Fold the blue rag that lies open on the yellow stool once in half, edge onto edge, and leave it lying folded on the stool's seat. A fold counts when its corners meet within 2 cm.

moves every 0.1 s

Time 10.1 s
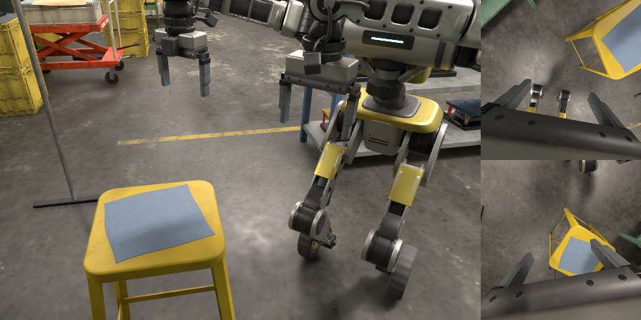C531 R470571449500600500582500442110e481529519 L535570397500600500418500558110e606526386

hold
R498503499499505499500
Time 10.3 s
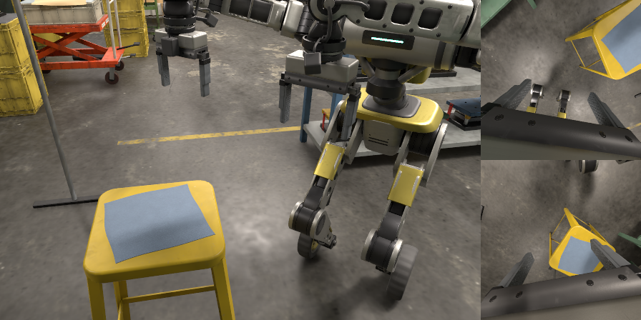C531 R470571449500600500581500442110e481529519 L535570397500600500418500558110e606526386

R496508498497514498500
R494514497495524497500
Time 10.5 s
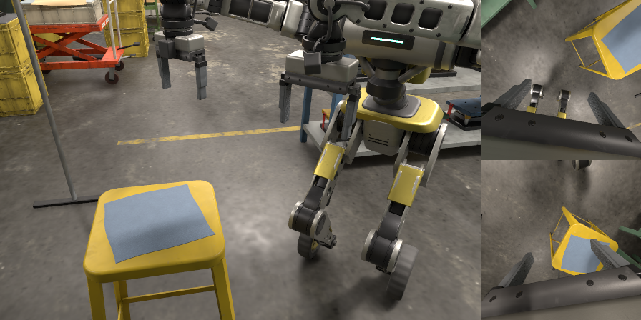C531 R469573448502600497573497431110e481530520 L535571397500600500418500558110e606526386

R492518496494532496500
R491520494494536494500
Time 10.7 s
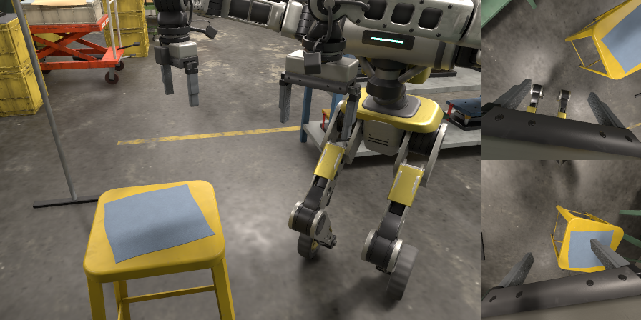C531 R467577447504600492553491415110e481532521 L535570397500600500418500558110e606526386

R490521494494538492500
R490520494494538491500
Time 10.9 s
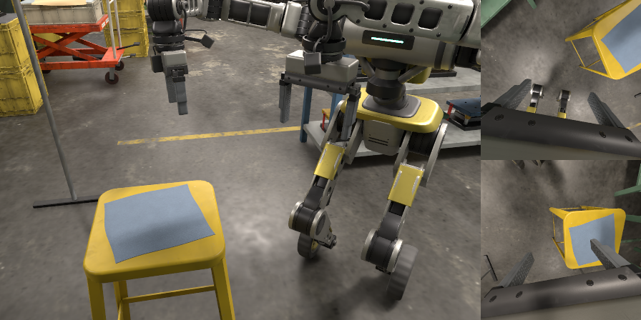C531 R466581446506599487533486407110e481534523 L535570397500600500418500558110e606526386

R490520495494537491500e500507508
R490520495495537489500e500506506
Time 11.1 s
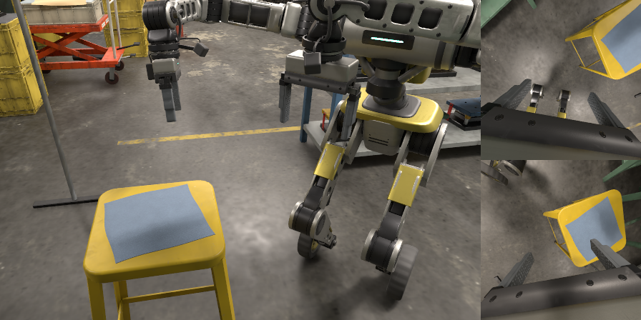C531 R463586445509597479498479402110e481536524 L535570397500600500418500558110e606526386

R490520495496537488500e500507505
R490521495496536487500e500508505
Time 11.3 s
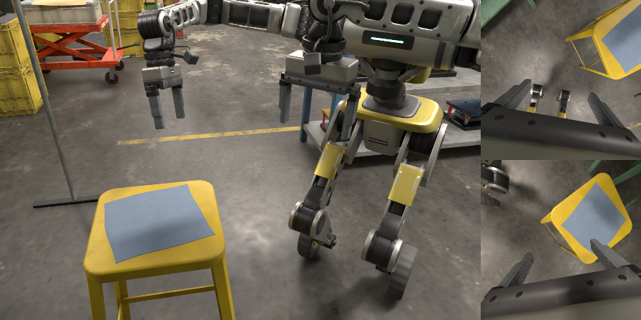C531 R461591444512596474469478407110e481538525 L535571397500600500418500558110e606526386

R491520494496536486500e500507504
R490520495497536485500
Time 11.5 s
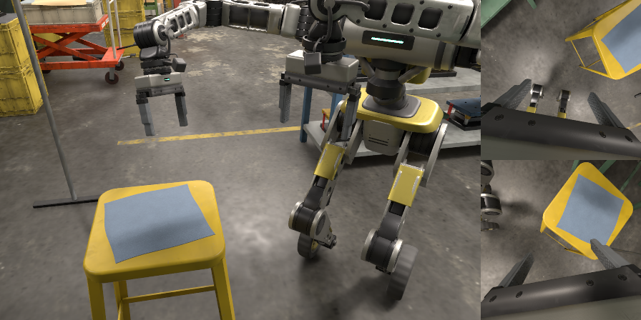C531 R459595443514593467443480420110e481539526 L535570397500600500418500558110e606526386

R490519495498535484500
R490520495498534482500
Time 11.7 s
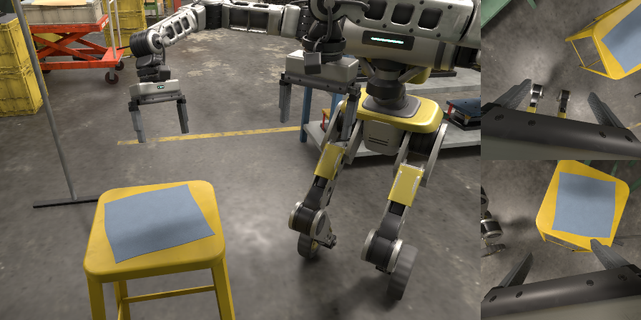C531 R456599442516591462423488438110e481541526 L535570397500600500418500558110e606526386

R490520494498534481500
R490520494499533481500
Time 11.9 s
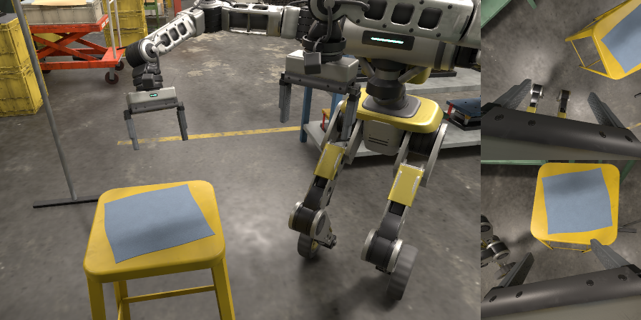C531 R454604440519588456408500460110e480543526 L535570397500600500418500558110e606526386

R491519495500532480500
R491519495500532478500
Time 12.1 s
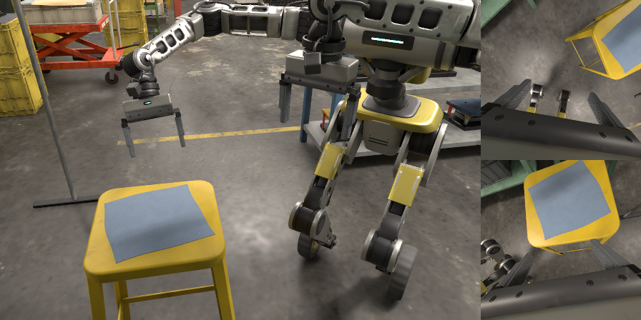C531 R452608439521585451403515483110e480545525 L535570397500600500418500558110e606526386

R490520495500532478500
R490520495501531477500
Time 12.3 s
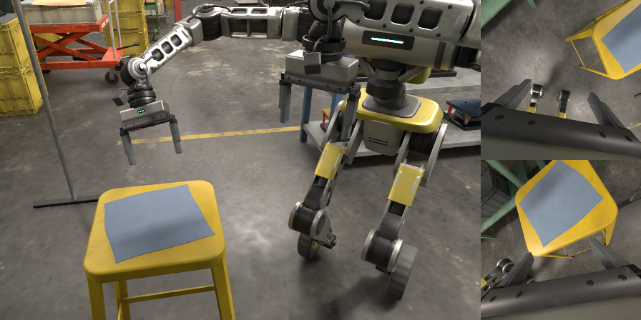C531 R450612438523581446405531506110e480547524 L535570397500600500418500558110e606526386

R490519495501530476500e498509488
R490519495502529475500
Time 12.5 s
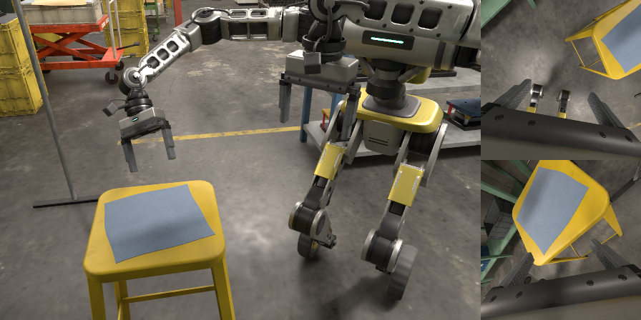C531 R448616437525577441416548526110e479549521 L535570397500600500419500558110e606526386

R490519495502528474500
R490520495502527473500
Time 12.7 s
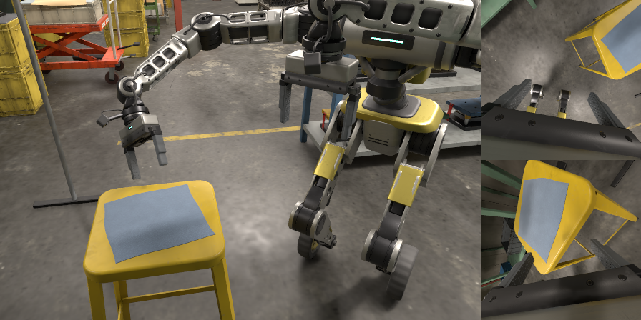C531 R446621436527572436435563543110e479552518 L535571397500600500418500558110e606526386

R490519495503526473500
R492516495503522476500
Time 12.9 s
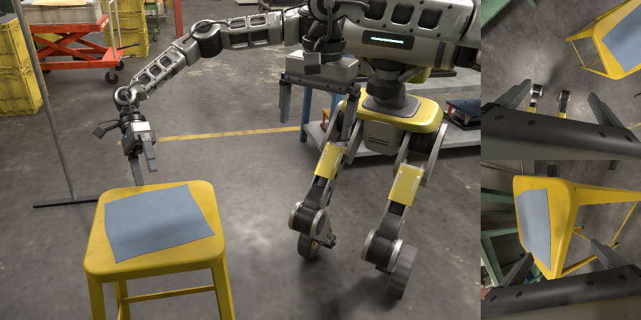C531 R444625435529568432458573555110e479556513 L535571397500600500418500558110e606526386

R494512497502516482500
R496507498501509490500
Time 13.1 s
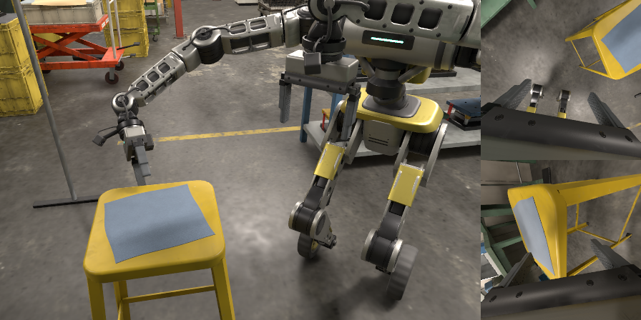C531 R442627435530565430473576559110e480560510 L535571397500600500418500558110e606526386

R498502499500504496500
hold
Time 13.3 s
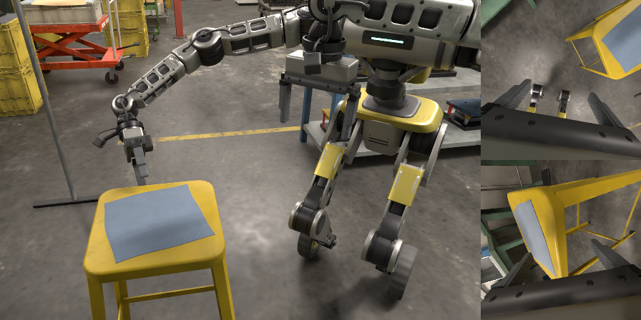C531 R442627434530564429476577559110e480561509 L535570397500600500418500558110e606526386

hold
R505515487
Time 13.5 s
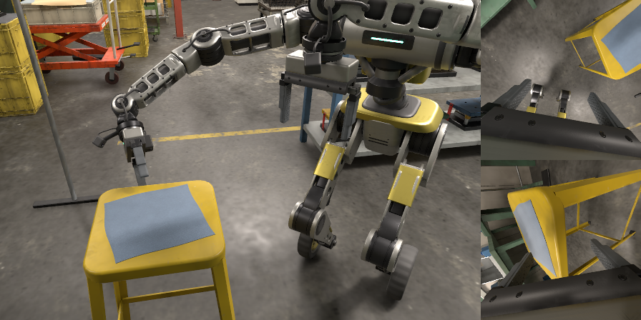C531 R442627434529564429476577559110e480561509 L535570397500600500418500558110e606526386

R510527476
R510527479
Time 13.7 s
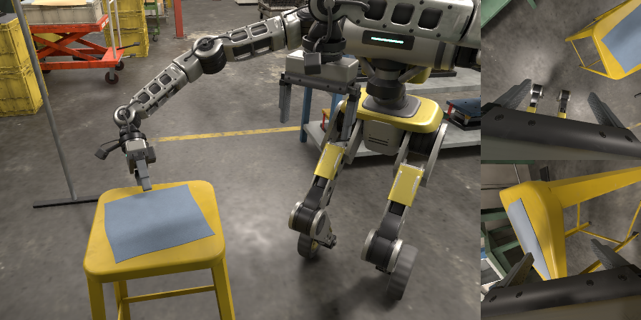C531 R445634428530564429475577559110e482565504 L535571397500600500418500558110e606526386

R504516492
R504508504500503500500
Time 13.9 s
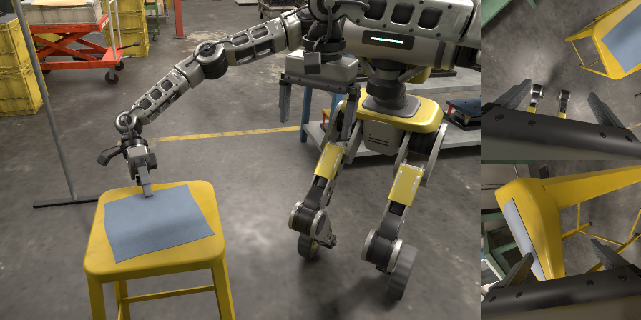C531 R445636427529563429476577559110e483568501 L535570397500600500419500558110e606526386

R506505514499506500500
R508505524499510500500
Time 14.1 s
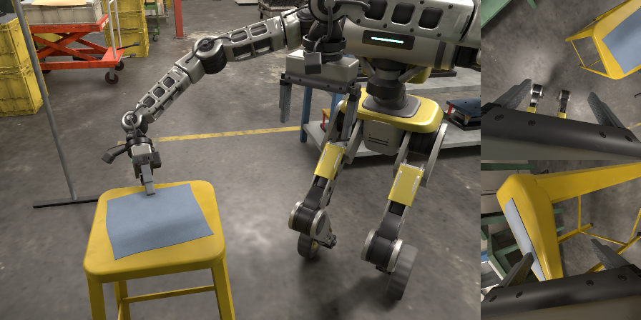C531 R447636430525562426479579558110e482566507 L535570397500600500418500558110e606526386

R510505530499512500500
R511505530499511499500
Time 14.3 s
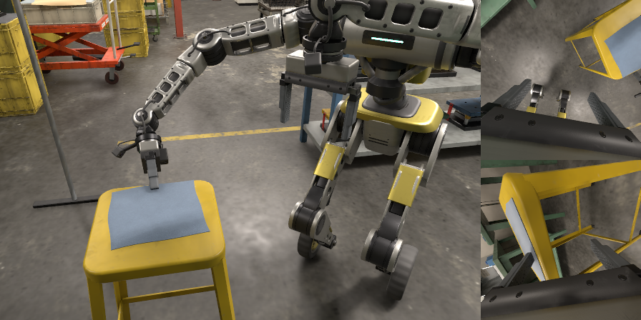C531 R449637436519560423485580559110e481563518 L535570397500600500418500558110e606526386

R510503525498510499500
R507491512495506499500
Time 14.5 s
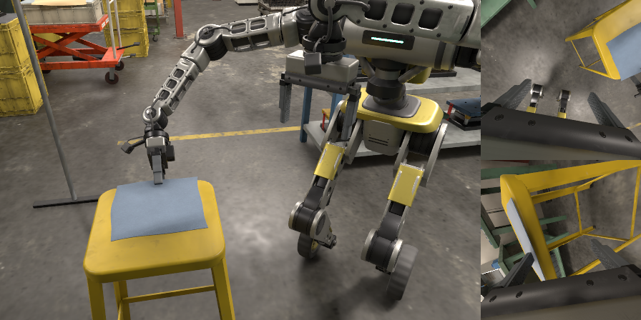C531 R451637441514558420490581557110e482562526 L535571397500600500418500558110e606526386

R505478498490502498475
R503470488487500497500e501497506
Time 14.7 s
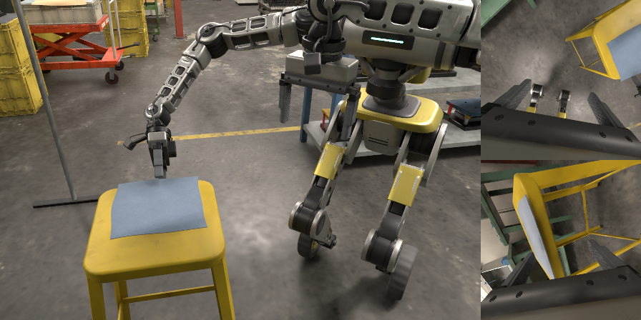C531 R452631439514551415492586550088e483561530 L535571397500600500418500558110e606526386

R503474487488499498460e500498501
R502483490492500499460
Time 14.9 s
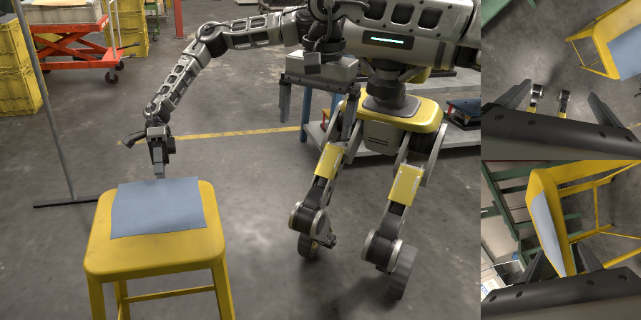C531 R452626436515543411492590543048e483561530 L535570397500600500418500558110e606526386

R502493496497500499460
R500498499499500500460
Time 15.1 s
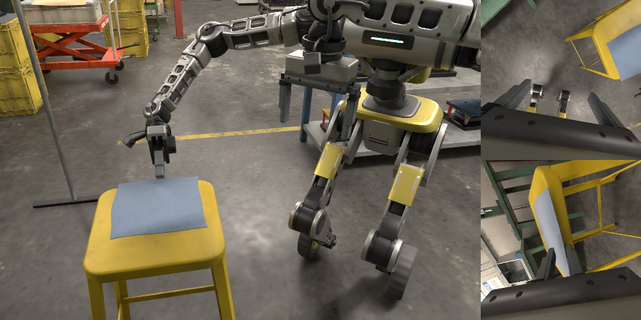C531 R452625436515542411493591542008e483561530 L535570397500600500418500558110e606526386

R499499500500500500478
hold
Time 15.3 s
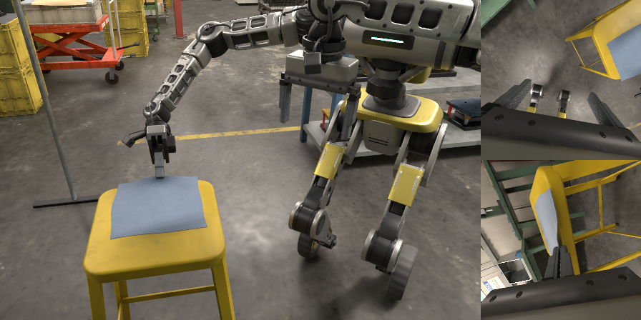C531 R452624436515542410493591541002e483561530 L535570397500600500418500558110e606526386

hold
hold
R500499500505500501500
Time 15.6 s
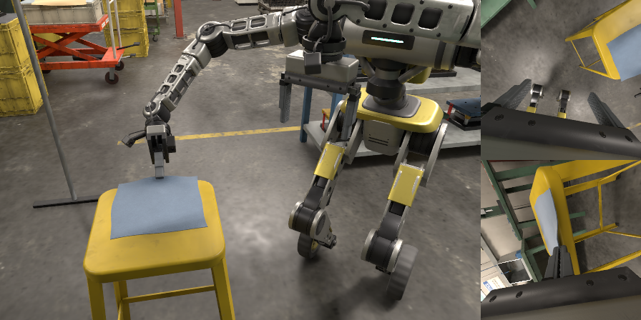C531 R452624436515542410493591541002e483561530 L535570397500600500418500558110e606526386

R501496499510500502500
R501493498514499503500
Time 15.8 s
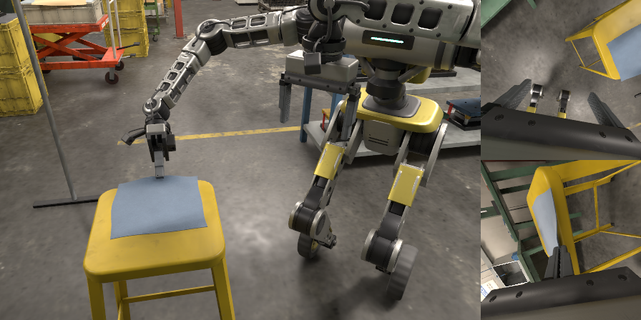C531 R452624436514548414492588548002e482558531 L535571397500600500418500558110e606526386

R501491498516499503500
R501491497518500503500
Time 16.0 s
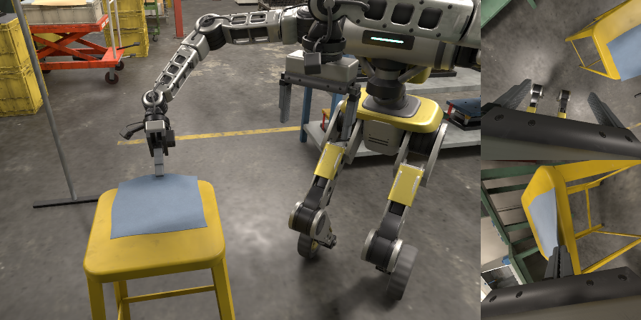C531 R453622435514558420490581558002e482554530 L535571397500600500418500558110e606526386

R500492497518500503500
R500493496518500503500
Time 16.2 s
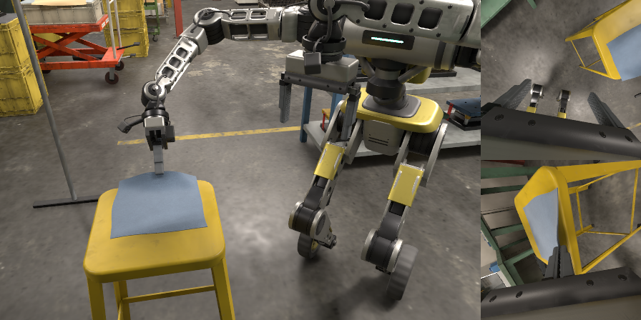C531 R453620434513569428488573568002e481550528 L535570397500600500418500558110e606526386

R501494495518500504500
R502495494518500504500
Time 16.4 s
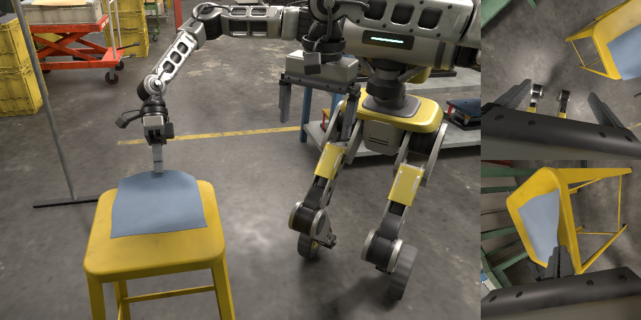C531 R453619433511578438486563577002e480546524 L535570397500600500418500558110e606526386

R501496494518501503500e498484475
R500496493518501503500e498490471
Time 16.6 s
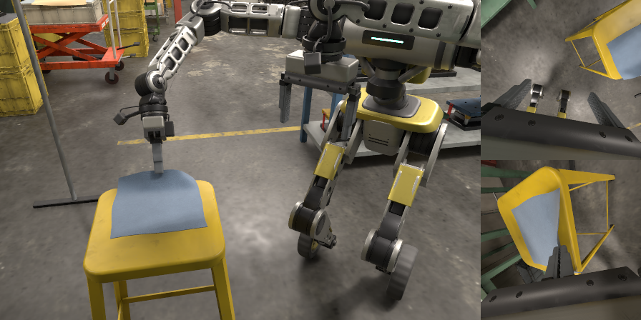C531 R453618432509586449486552584002e479542519 L535571397500600500418500558110e606526386

R501497492518500504500e500492471
R502497492518500504500e501492467
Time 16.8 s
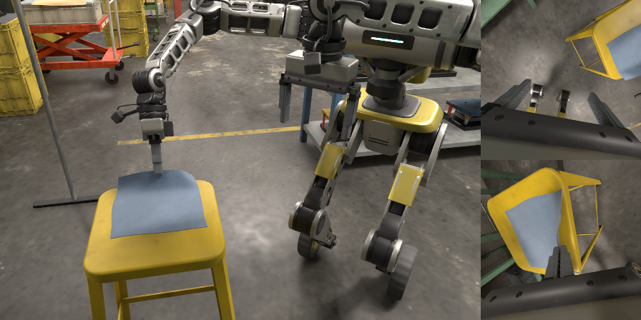C531 R453617430507592461484540590002e479540512 L535570397500600500418500558110e606526386

R502497490518500503500e503495464
R503498482514500503500e505498461
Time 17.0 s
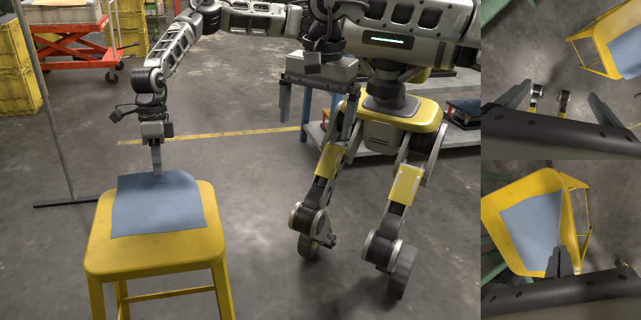C531 R453616428504596474484527595002e479539505 L535570397500600500418500558110e606525386

R505500474510500502500e507503458
R507500468505500501500e509504461
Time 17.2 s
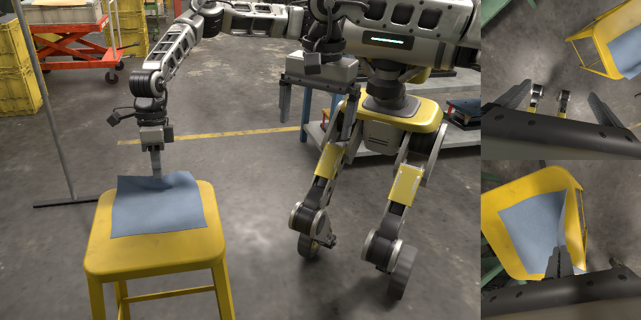C531 R454616423503598481483519597002e481539496 L535571397500600500418500558110e606526386

R508500465
R507500464
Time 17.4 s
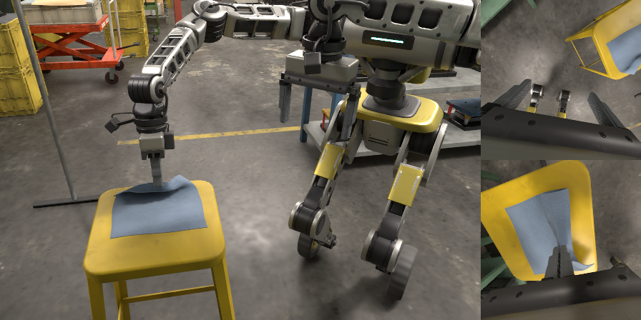C531 R456616415503598483483518597002e483540488 L535570397500600500418500558110e606526386

R506501464
R506503464
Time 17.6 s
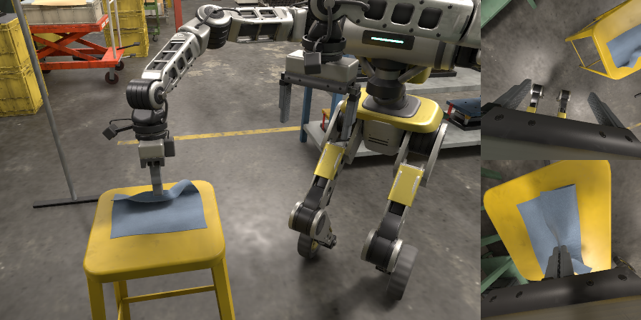C531 R457616407503598483483518597002e486543480 L535570397500600500418500558110e606526386

R507504465
R506504470
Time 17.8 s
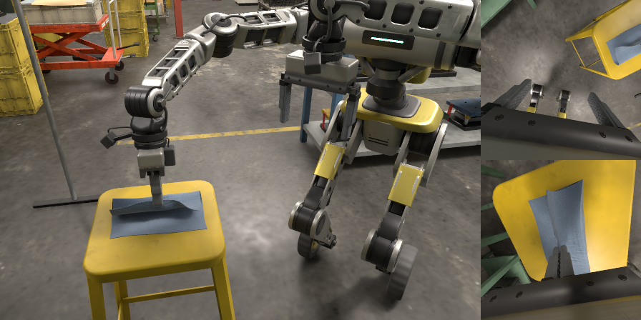C531 R458617400503598483483518597002e491546471 L535570397500600500418500558110e606526386

R504504478
R502502488
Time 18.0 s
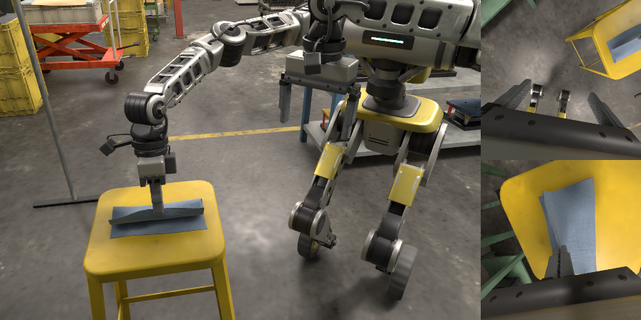C531 R459618395503598482483518597002e495549464 L535570397500600500418500558110e606526386

hold
hold
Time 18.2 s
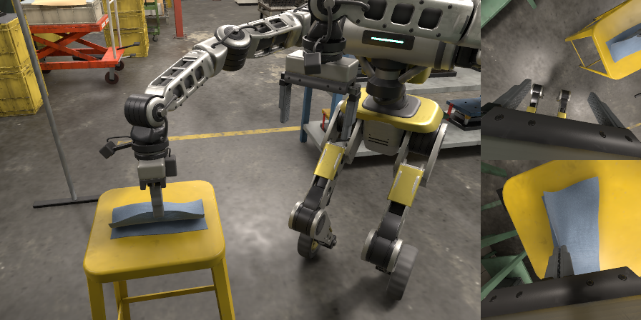C531 R460618394503598482483518597002e497550463 L535570397500600500418500558110e606526386

hold
hold
hold
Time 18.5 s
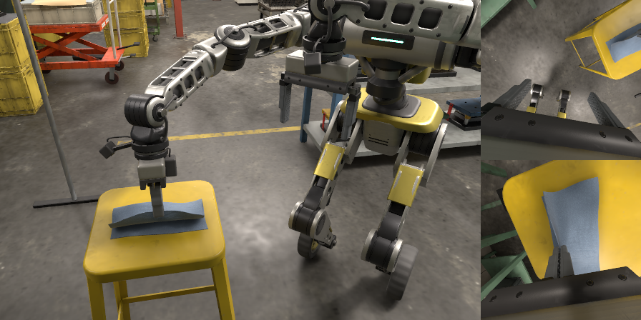C531 R460618394503598482483518597002e497550463 L535570397500600500418500558110e606526386

R500499499501500500538
R500496499501500500540
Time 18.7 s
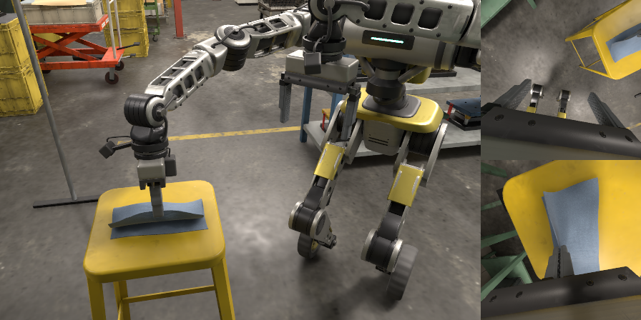C531 R459618394503598483483518597002e497550462 L535570397500600500418500558110e606526386

R501491498500500500540
R500483499500500500540
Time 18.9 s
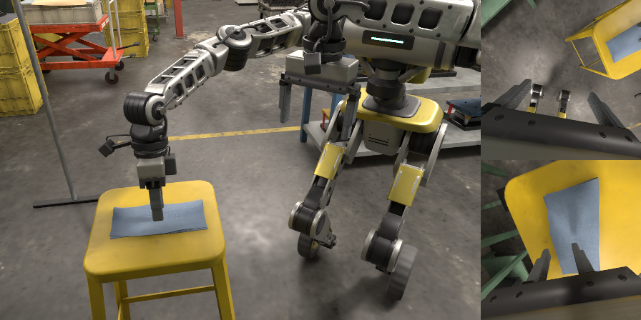C531 R460616393503598483483517597042e497550462 L535570397500600500418500558110e606526386

R500471501500500500533
R499459505500500500539
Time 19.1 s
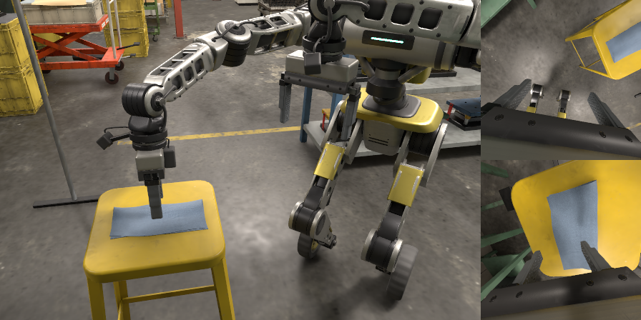C531 R460610393503598483483517597075e496546463 L535571397500600500418500558110e606526386

R497453512
R497454518
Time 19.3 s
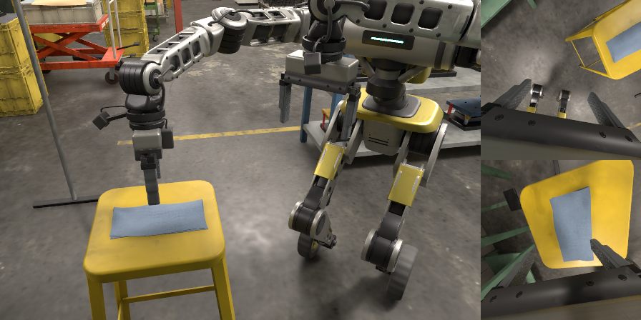C531 R459600395502598483483517597110e493539467 L535570397500600500418500558110e606526386

R496462519
R497473517
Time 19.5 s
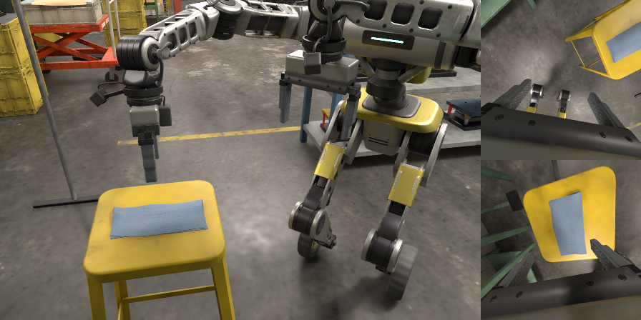C531 R458591400502598483483518597110e491534473 L535570397500600500418500558110e606526386

R498487510
hold
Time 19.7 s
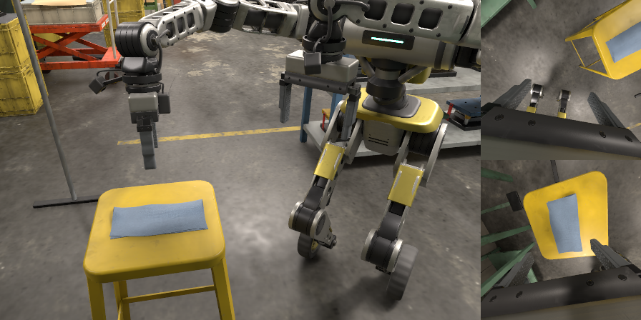C531 R458588402502598483483518597110e489531476 L535570397500600500418500558110e606526386

hold
R501500500
